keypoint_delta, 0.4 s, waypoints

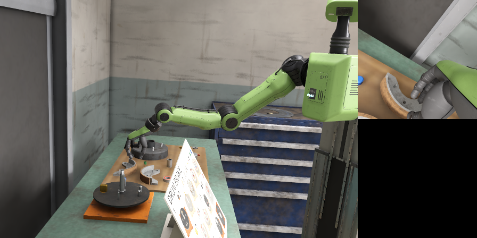R -152 482 1359, 0 100 2, -99 0 17, 23, tips 15 28 124, 24 65 125, 6 65 125, -10 40 66. Base. Camera 1380, 1 22 97, 100 -6 0

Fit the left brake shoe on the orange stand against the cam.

R499500500505501500496500501t500500500i500500500m500501500r500500500 B500500500
